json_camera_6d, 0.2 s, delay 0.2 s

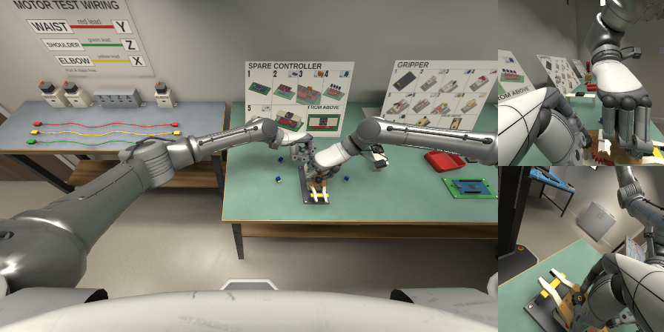R 241 47 716, -3 58 81, -98 13 -13, 11, tips 16 31 122, 18 70 124, 6 47 80, -11 44 71. L 225 -20 745, 52 76 41, -82 57 -2, 0, tips 23 -48 87, 18 -53 135, 7 -47 80, -11 -43 71. Base. Head 0 55. Camera 1530, 0 -57 -82
{"right": {"position": [0.241, 0.047, 0.716], "rotation": [0.185, 0.802, -0.568, -0.982, 0.131, -0.135], "gripper": 0.011, "thumb": [0.016, 0.031, 0.122], "index": [0.018, 0.070, 0.124], "middle": [0.006, 0.047, 0.080], "ring": [-0.011, 0.044, 0.071]}, "left": {"position": [0.225, -0.020, 0.745], "rotation": [0.246, 0.323, -0.914, -0.821, 0.570, -0.019], "gripper": 0.000, "thumb": [0.023, -0.048, 0.087], "index": [0.018, -0.053, 0.135], "middle": [0.007, -0.047, 0.080], "ring": [-0.011, -0.043, 0.071]}, "base": [0.000, 0.000, 0.000], "head": [0.001, 0.959]}

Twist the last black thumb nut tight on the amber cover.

{"right": {"position": [0.242, 0.047, 0.717], "rotation": [0.086, 0.816, -0.571, -0.995, 0.047, -0.083], "gripper": 0.000, "thumb": [0.018, 0.047, 0.117], "index": [0.021, 0.054, 0.116], "middle": [0.006, 0.047, 0.077], "ring": [-0.011, 0.044, 0.069]}, "left": {"position": [0.225, -0.016, 0.751], "rotation": [0.253, 0.324, -0.912, -0.823, 0.567, -0.027], "gripper": 0.000, "thumb": [0.023, -0.047, 0.087], "index": [0.015, -0.063, 0.136], "middle": [0.007, -0.047, 0.080], "ring": [-0.011, -0.043, 0.071]}, "base": [0.000, 0.000, 0.001], "head": [0.003, 0.959]}
